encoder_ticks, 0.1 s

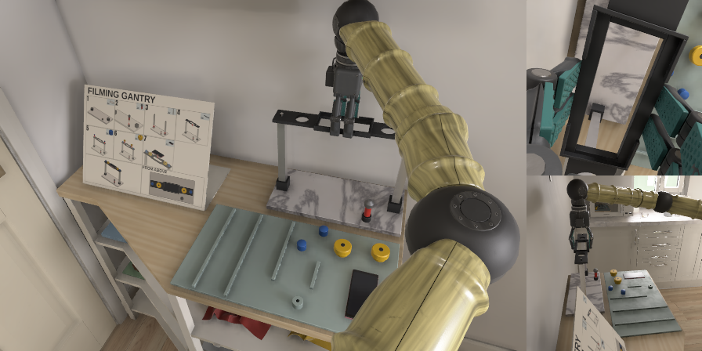R joints 99 12 93 55 94 99 118, 950 2 267, 0 0 -100, -96 -27 0, 66. Torso joints 589. Camera 232 -277 765, 61 44 -66, 56 -83 -5
3175,2187,3109,2673,3119,3176,3389,66,589

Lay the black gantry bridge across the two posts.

3172,2188,3107,2674,3118,3172,3389,57,589
